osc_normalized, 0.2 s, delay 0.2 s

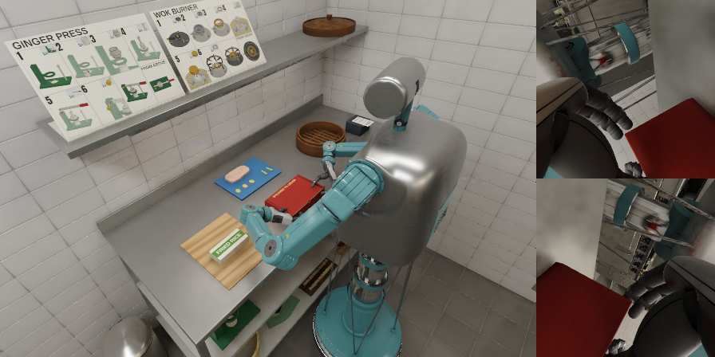R 345 -75 83, 18 91 -38, -98 17 -6, 54, tips 13 13 124, 21 82 125, 4 81 125. L 344 122 82, 18 -90 -39, 98 17 6, 55, tips 13 -12 124, 21 -82 125, 4 -81 125. Base. Camera -242 851 1027, 55 -56 -62, -74 -67 -6

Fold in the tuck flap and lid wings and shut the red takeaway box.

[-0.017, 0.018, 0.000, 0.000, 0.000, 0.000, -0.06, 0.000, 0.000, 0.000, 0.000, 0.000, 0.000, 0.000, 0.000, 0.000, -0.015, 0.012, 0.001, 0.000, 0.000, 0.000, -0.10, 0.000, 0.000, 0.000, 0.000, 0.000, 0.000, 0.000, 0.000, 0.000, 0.000, 0.000, 0.000]
